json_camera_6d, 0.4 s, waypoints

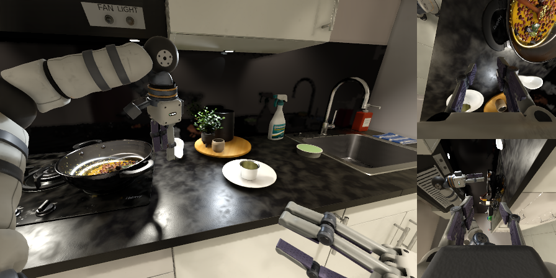R 124 142 242, -76 -22 62, 0 94 34, 54. L -119 27 452, -10 85 52, -65 -46 61, 42. Camera 345, 0 -94 -34
{"right": {"position": [0.124, 0.142, 0.242], "rotation": [0.654, -0.261, 0.710, 0.005, 0.940, 0.342], "gripper": 0.054}, "left": {"position": [-0.119, 0.027, 0.452], "rotation": [-0.755, 0.278, -0.594, -0.648, -0.455, 0.611], "gripper": 0.042}}

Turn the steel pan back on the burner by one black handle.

{"right": {"position": [0.124, 0.142, 0.242], "rotation": [0.654, -0.261, 0.710, 0.005, 0.940, 0.341], "gripper": 0.054}, "left": {"position": [-0.177, 0.046, 0.423], "rotation": [-0.536, 0.414, -0.736, -0.841, -0.187, 0.507], "gripper": 0.042}}
